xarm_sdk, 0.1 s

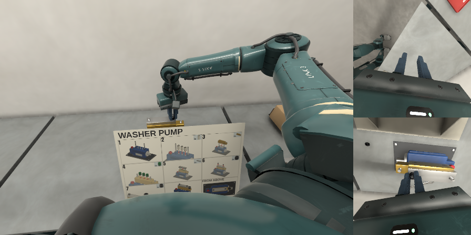R 473 -235 176, 0 0 -100, 11 99 0, 12. L 469 372 270, 0 1 -100, 100 0 0, 28. Base. Head -30 45. Camera 100 -41 589, 61 -35 -71, -50 -87 0
right.set_servo_cartesian([472.6, -234.6, 176.2, -179.8, -0.1, 173.5])
right.set_gripper_position(92)
left.set_servo_cartesian([468.7, 372.1, 269.6, -179.9, -0.4, 90.0])
left.set_gripper_position(216)
base.move(0.0, 0.0, 0.0)
head.move(-29.7, 44.9)

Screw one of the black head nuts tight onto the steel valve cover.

right.set_servo_cartesian([471.8, -234.0, 177.2, -179.6, -0.1, 143.5])
right.set_gripper_position(0)
left.set_servo_cartesian([468.3, 372.4, 269.6, -179.9, -0.4, 90.0])
base.move(-0.2, -0.1, 0.0)
